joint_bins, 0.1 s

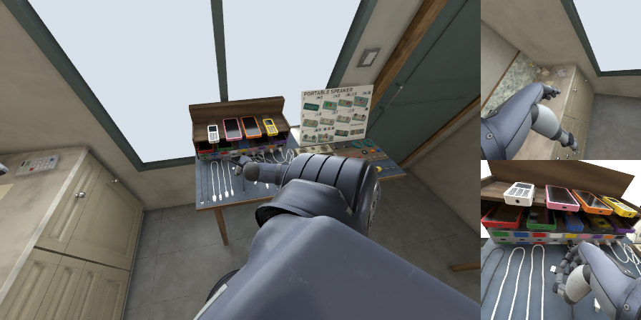R joints -26 49 -4 116 -4 -63 114, 407 -436 41, 41 13 -90, 36 -93 3, 4, tips 18 33 106, 18 59 109, 7 45 63, -11 43 56, -22 42 51. L joints 84 15 -50 88 46 -108 50, 607 60 454, 0 0 -100, -100 0 0, 96, tips 15 12 123, 21 -106 124, 4 -106 125, -13 -107 122, -28 -104 102. Torso joints 842. Base. Head -53 50. Camera 96 -62 689, 39 -51 -76, -79 -61 0

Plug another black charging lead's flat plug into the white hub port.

143 115 125 121 119 105 136 1 128 128 128 128 128 128 128 128 128 128 128 128 128 128 128 128 128 128 128 128 128 128 255 128 128 128 128 128 128 128 128 128 128 128 128 128 128 128 129 128 128 128 128 128
